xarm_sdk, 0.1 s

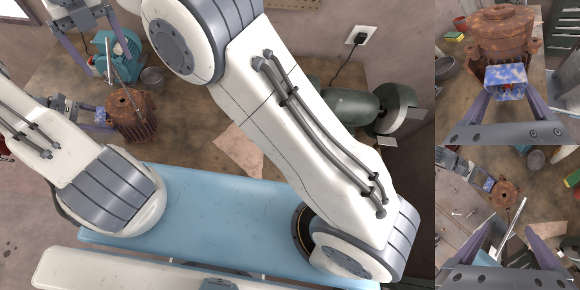R 553 292 388, 0 1 -100, 69 -72 0, 80. L 563 438 88, 23 -77 -60, -96 -29 0, 62. Camera 222 -9 726, 43 8 -90, 16 -99 -1
right.set_servo_cartesian([552.6, 292.4, 388.2, -179.7, -0.3, 43.7])
right.set_gripper_position(849)
left.set_servo_cartesian([562.9, 437.7, 87.9, -179.6, -53.1, -73.8])
left.set_gripper_position(659)

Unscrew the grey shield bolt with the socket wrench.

right.set_servo_cartesian([552.6, 292.6, 418.4, -179.7, -0.4, 28.7])
left.set_servo_cartesian([562.4, 437.3, 88.8, -179.8, -53.3, -74.5])
left.set_gripper_position(546)
